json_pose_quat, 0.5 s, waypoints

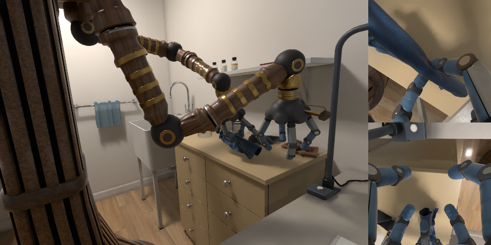R 614 -408 269, 21 13 -97, -67 74 -4, 89, tips 0 -54 179, 54 0 179, 0 54 179, -54 0 179. L 644 -148 239, 29 -3 -96, 96 0 29, 13, tips 0 17 177, 140 0 161, 0 -15 176, -140 0 161. Base. Camera 0 -781 494, 48 86 -18, 86 -50 -7
{"right": {"position": [0.614, -0.408, 0.269], "rotation": [0.122, -0.362, 0.924, 0.023], "gripper": 0.089, "thumb": [0.000, -0.054, 0.179], "index": [0.054, 0.000, 0.179], "middle": [0.000, 0.054, 0.179], "ring": [-0.054, 0.000, 0.179]}, "left": {"position": [0.644, -0.148, 0.239], "rotation": [0.115, 0.700, 0.699, 0.093], "gripper": 0.013, "thumb": [0.000, 0.017, 0.177], "index": [0.140, 0.000, 0.161], "middle": [0.000, -0.015, 0.176], "ring": [-0.140, 0.000, 0.161]}, "base": [0.000, 0.000, 0.000]}

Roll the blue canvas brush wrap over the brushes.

{"right": {"index": [0.055, 0.000, 0.179], "middle": [0.000, 0.055, 0.179], "ring": [-0.055, 0.000, 0.179]}, "left": {"position": [0.646, -0.108, 0.243], "rotation": [0.131, 0.697, 0.697, 0.106], "gripper": 0.000, "thumb": [0.000, 0.014, 0.175], "middle": [0.000, -0.010, 0.174], "ring": [-0.139, 0.000, 0.161]}}
